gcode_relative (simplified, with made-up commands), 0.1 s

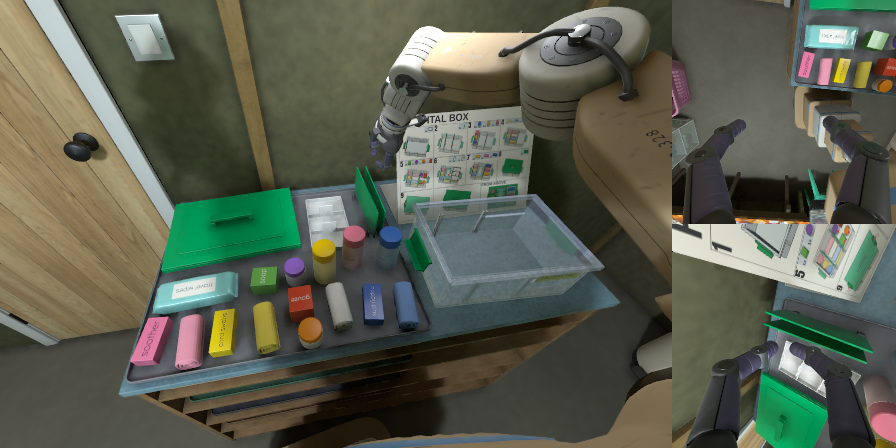R 652 -315 203, 49 -6 -87, -87 -6 -49, 12, tips 0 -15 146, 0 14 146. L 368 351 384, 0 0 -100, 0 -100 0, 91, tips 0 54 146, 0 -53 147. Base. Head -18 46. Camera 97 -24 599, 66 -22 -72, -31 -95 0

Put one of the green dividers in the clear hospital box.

T1 G91 G1 X-0.2 Y-1.7 Z-7.9 A-4.1 B0.8 C8.1 S12.6
T2 G91 G1 X0.0 Y0.0 Z0.0 A0.0 B0.0 C0.0 S91.7
